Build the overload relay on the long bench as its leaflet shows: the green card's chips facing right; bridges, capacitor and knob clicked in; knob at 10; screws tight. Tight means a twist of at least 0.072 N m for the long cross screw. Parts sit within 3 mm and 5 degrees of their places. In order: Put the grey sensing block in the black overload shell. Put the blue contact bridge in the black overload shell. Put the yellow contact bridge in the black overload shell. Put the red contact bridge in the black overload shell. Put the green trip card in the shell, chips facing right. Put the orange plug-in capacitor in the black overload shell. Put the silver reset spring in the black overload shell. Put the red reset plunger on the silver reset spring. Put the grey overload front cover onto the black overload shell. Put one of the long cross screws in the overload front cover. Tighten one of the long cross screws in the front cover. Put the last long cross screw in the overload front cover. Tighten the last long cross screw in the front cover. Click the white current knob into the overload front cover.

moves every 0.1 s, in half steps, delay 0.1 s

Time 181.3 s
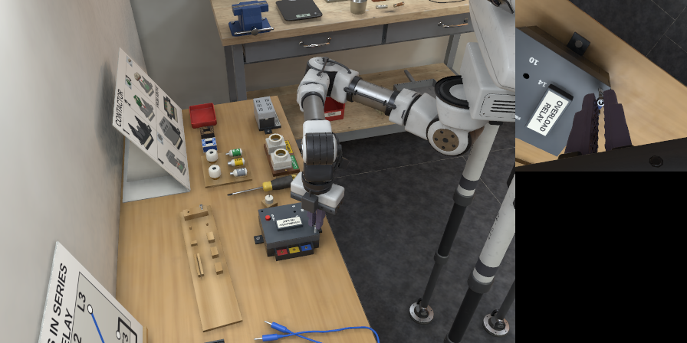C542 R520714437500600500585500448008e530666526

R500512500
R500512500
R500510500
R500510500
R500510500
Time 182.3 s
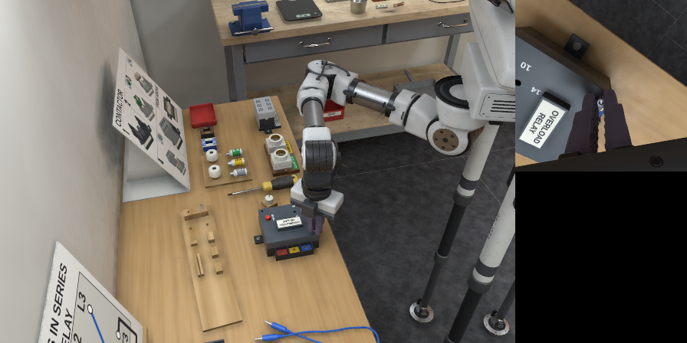C542 R520719437500600500585500448008e530668526

R500500500
hold
hold
hold
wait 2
R501500498500546500500
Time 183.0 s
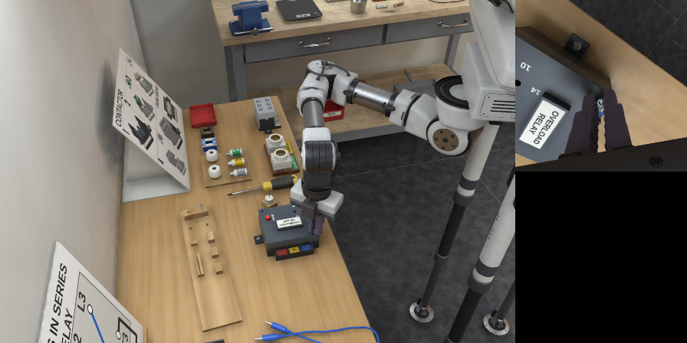C542 R520719437500600500585500448008e530669526

R501498498500592500500
R501498498498612499500
R501498498498614499500
R501498498500614500500
R500498500500614500500
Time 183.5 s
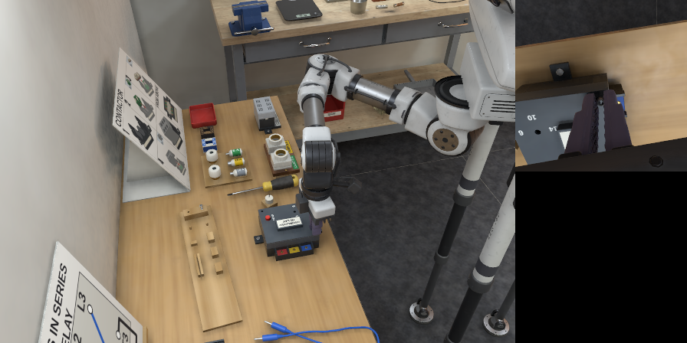C542 R520719437500600500527500404008e531664527

R500498500500614500500
R500498500500614500500
R500498500500614500500e503482497
R500498500500614500500
R500500500500614500500
